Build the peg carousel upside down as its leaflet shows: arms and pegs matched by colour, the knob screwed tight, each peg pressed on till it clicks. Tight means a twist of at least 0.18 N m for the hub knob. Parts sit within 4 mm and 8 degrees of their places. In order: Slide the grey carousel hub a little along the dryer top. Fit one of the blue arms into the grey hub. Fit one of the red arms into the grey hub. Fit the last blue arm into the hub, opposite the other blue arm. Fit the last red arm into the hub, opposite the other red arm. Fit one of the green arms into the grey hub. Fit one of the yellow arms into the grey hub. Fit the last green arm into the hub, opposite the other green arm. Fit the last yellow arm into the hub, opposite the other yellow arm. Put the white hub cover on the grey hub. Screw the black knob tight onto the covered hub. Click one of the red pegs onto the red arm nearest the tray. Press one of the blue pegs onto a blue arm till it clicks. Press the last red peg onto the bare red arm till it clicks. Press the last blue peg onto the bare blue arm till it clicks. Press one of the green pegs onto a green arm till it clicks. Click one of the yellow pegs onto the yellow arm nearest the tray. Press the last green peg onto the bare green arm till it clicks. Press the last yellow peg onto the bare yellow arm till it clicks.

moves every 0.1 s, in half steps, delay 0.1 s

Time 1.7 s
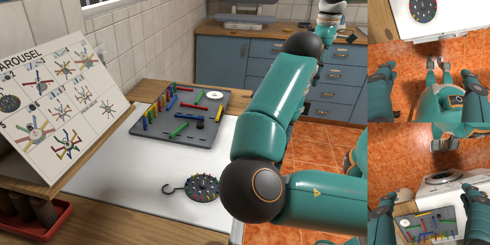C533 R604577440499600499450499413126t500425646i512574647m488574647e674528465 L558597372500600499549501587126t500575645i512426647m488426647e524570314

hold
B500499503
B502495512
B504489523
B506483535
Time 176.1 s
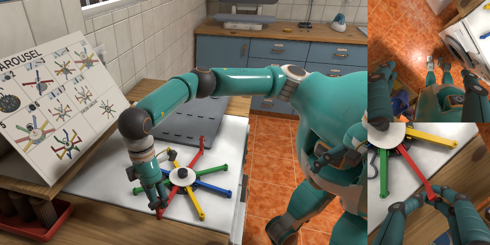C533 R480633362512599492553487416000t500493644i512512647m488499642e514579428 L582597337501600500449500586126t500575645i512426647m488426647e616570278

R500520500
R500522500
R500522500
R500518500
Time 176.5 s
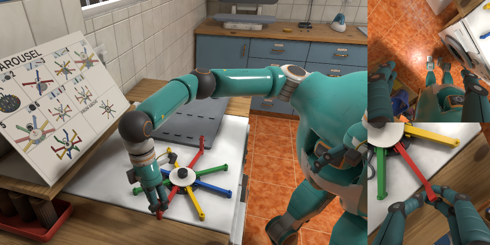C533 R480635362512599492553487416000t500493644i512512646m488499642e514580428 L582597337501600500449501586126t500575645i512426647m488426647e616570278

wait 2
R500512500t500508496i500486494m500495497
R500508500t500500501i500499500m500499500
R500506500t500499500i500501500m500502500
R500502500t500498500i500502500m500503500
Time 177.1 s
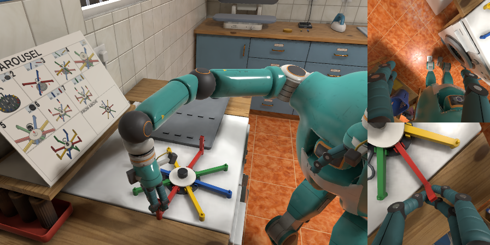C533 R480635362512599492553487416000t500492644i512513647m488499643e514580428 L582597337501600500449501586126t500575645i512426647m488426647e616570278

R500492500t500497500i500503500m500504500
R500480500t500491500i500507499m500512501
R500464500t500488501i500509500m500515503
R500452504t500491501i500505500m500514503
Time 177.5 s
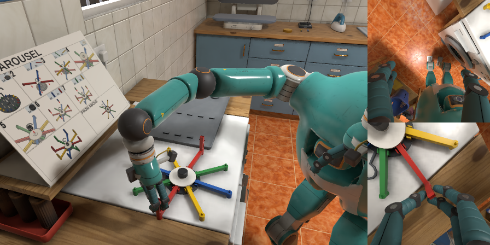C533 R480633362512599492553487416009t500486644i512518646m488507643e514579428 L582597337501600500449501586126t500575645i512426647m488426647e616570278

R499434516t500496501i500500501m500509502
R499426535i500497500m500505501e501454529
R502448572m500503501
R503478605502498501500
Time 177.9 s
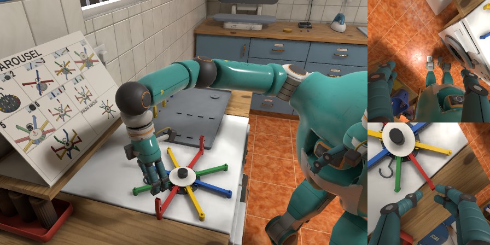C533 R480618368512599492553487416022t500480645i512520647m488518646e515572431 L582597337501600500449500586126t500575645i512426647m488426647e616570278

R502496621502496501500
R503502624502496501500
R504506623502496501500
R503506620502496501500
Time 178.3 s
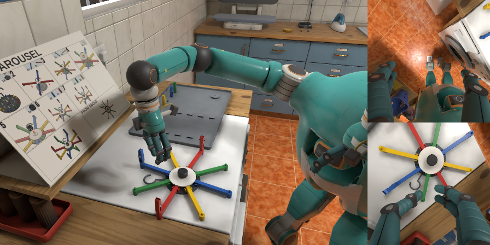C533 R481618394511599493555489417022t500480645i512519647m488519647e514569457 L582597337501600500449500586126t500575645i512426647m488426647e616570278

R502506621502496501500
R502506619502496501500
R502506621503498502500
R502506621503496502500
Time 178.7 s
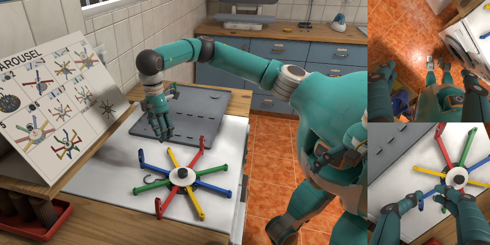C533 R482619421509599494558490419022t500480645i512519647m488519647e520570481 L582597337501600500449500586126t500575645i512426647m488426647e616570278

R503506620502496501500
R503506620502496501500
R502506621503496502500
R502506621503496502500
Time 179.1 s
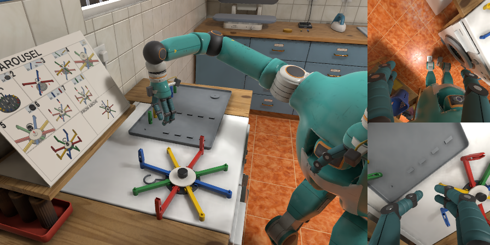C533 R483620448507600496560492420022t500480645i512519647m488519647e531569499 L582597337501600500449500586126t500575645i512426647m488426647e616570278

R505504621501496503500
R503504620501496503500
R503506620503496502500
R503508620503496502500e550498533
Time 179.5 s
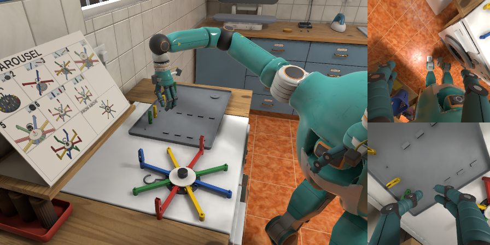C533 R484621475505600497563495422022t500480645i512519647m488519647e545568511 L582597337501600500449500586126t500575645i512426647m488426647e616570278

R502506621502496501500e546502528
R502506621501496503500e542498524
R503506620e533498518
R503506620503498502500e527500514
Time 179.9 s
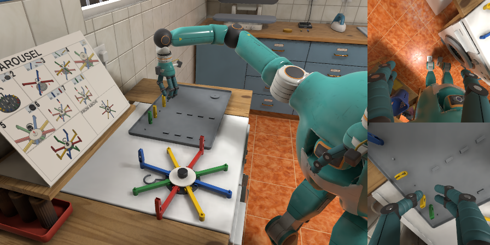C533 R485623502503600498565496424022t500480645i512519647m488519647e555567518 L582597337501600500449500586126t500575645i512426647m488426647e616570278

R503506620502496504500e520500510
R503506617e508502505
R502506607502498501500
R501508590
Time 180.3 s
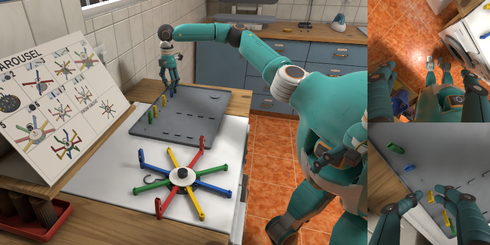C533 R486624528501600499566498425022t500480645i512519647m488519647e559567520 L582597337501600500449500586126t500575645i512426647m488426647e616570278

R501516567502498501500
R500520542
R500514519
hold
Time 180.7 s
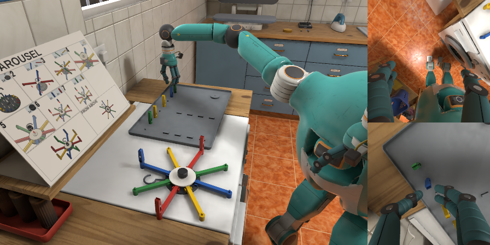C533 R486627541501600499567499426022t500480645i512519647m488519647e557568519 L582597337501600500449500586126t500575645i512426647m488426647e616570278

R500500500
hold
hold
R501522498500504500500t500505500i500495500m500495500
R503542499501508503500
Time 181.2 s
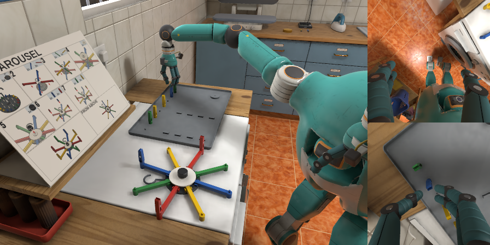C533 R486628542500600500567500426022t500480645i512519647m488519647e557568519 L582597337501600500449501586126t500575645i512426647m488426647e616570278

R502544501t500505500i500495500m500495500
R500534500500502500500t500505500i500495500m500495500
R499522497t500505500i500495500m500495500
R500514500t500505500i500495500m500495500
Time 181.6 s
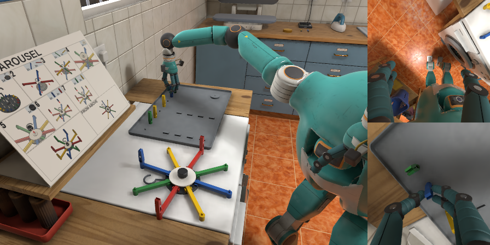C533 R487636542500600500564500423010t500486646i512513647m488513647e557568519 L582597337501600500449501586126t500575645i512426647m488426647e616570278

Rt500505500i500498500m500495500
R500502500t500499500i500500499m500495500
Rm500495500
Rt500510496i500491497m500494497
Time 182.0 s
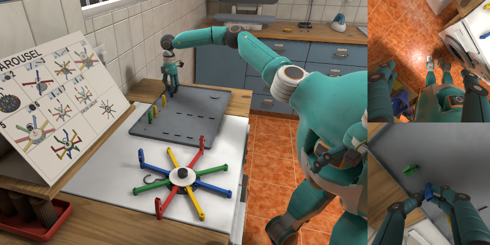C533 R487637542500600500564500423005t500488646i512512647m488507647e557569519 L582597337501600500449501586126t500575645i512426647m488426647e616570278

Rt500520490i500484494m500488493
Rt500526485i500479491m500484490
R500498500t500522487i500477489m500488493
R500490500t500520489
